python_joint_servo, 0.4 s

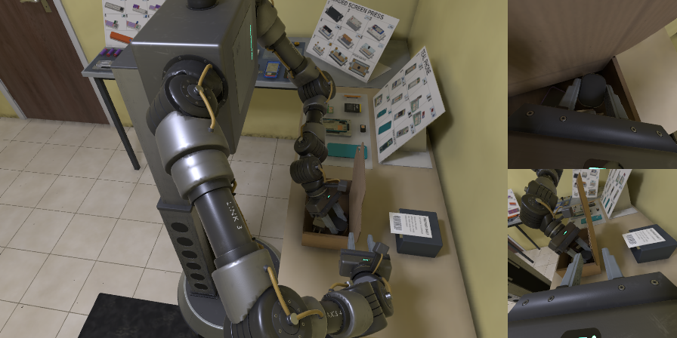R joints 51 55 -93 89 -17 41 -143, 448 -193 185, 1 94 -34, 100 -1 0, 36. L joints 40 8 -101 93 -2 -68 -102, 406 -66 60, 53 -31 -79, -50 -86 0, 43. Torso joints 933. Base. Camera 296 -702 981, -15 67 -73, 99 16 -5
right.servo_j([0.895, 0.959, -1.616, 1.559, -0.294, 0.722, -2.501])
right.gripper.move(0.036)
left.servo_j([0.691, 0.136, -1.761, 1.630, -0.029, -1.180, -1.781])
left.gripper.move(0.043)
torso.move(0.933)
base.move(0.000, 0.000, 0.000)

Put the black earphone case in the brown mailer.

left.servo_j([0.686, 0.107, -1.853, 1.498, 0.056, -1.076, -1.770])
left.gripper.move(0.055)
